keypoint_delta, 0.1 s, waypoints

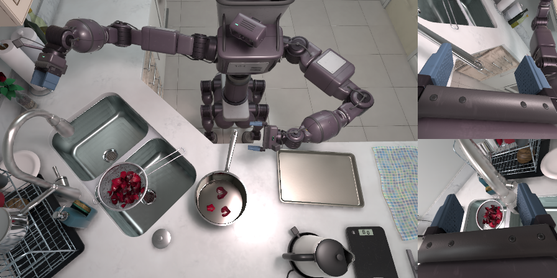R -573 680 516, -31 34 -89, -81 40 44, 81. L 188 921 430, -98 12 13, 3 -61 79, 94. Camera 2044, 1 91 41, 100 -1 0

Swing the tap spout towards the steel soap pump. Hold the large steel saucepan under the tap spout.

R501500500500500501500500501 L487511515488463447506504489
